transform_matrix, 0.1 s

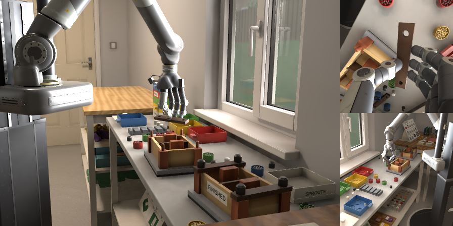R 331 409 913, 0 -3 -100, 15 99 -3, 13, tips 0 0 171, 30 37 177, 0 36 177, -30 36 178. Base. Camera 957 -800 1176, -45 87 -18, 89 46 0
matrix: -0.988 0.152 0.002 0.331 0.152 0.988 -0.029 0.409 -0.006 -0.029 -1.000 0.913; gripper: 0.013; thumb: 0.000 0.000 0.171; index: 0.030 0.037 0.177; middle: 0.000 0.036 0.177; ring: -0.030 0.036 0.178
base: 0.000 0.000 0.000

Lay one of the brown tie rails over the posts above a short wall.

matrix: -0.990 -0.142 0.022 0.329 -0.144 0.983 -0.116 0.382 -0.005 -0.118 -0.993 0.920; gripper: 0.000; thumb: 0.000 0.007 0.167; index: 0.030 0.035 0.177; middle: 0.000 0.031 0.176; ring: -0.030 0.031 0.177
